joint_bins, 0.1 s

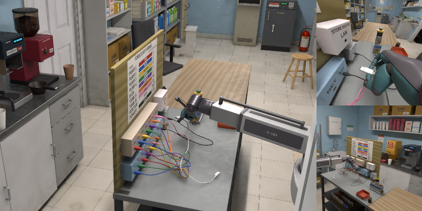R joints 17 94 123 -37 -64 101, 721 -304 144, 51 -8 -85, -17 -99 -1, 0, tips 16 35 105, 20 57 103, 7 32 70, -8 29 64, -17 31 57. Torso joints 628. Base. Camera 354 1509 1028, 24 -89 -40, -96 -27 2

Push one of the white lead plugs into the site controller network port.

127 123 135 131 137 124 0 128 128 128 128 128 128 128 128 128 128 128 128 128 128 128 128 128 128 128
